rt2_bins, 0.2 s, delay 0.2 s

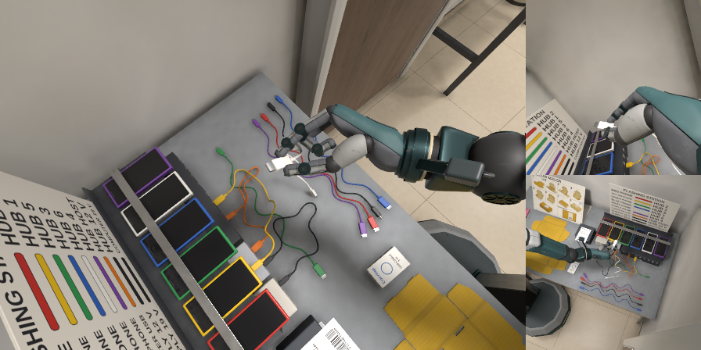R 603 420 373, 28 91 -31, 96 -29 0, 3, tips 16 34 125, 16 60 126, 7 45 62. Base. Camera 510 518 719, 27 -15 -95, -62 -78 -5

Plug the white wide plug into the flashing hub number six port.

0 128 128 128 128 128 128 255 128 128 128 128 128 128 128 128 128 169 128 132
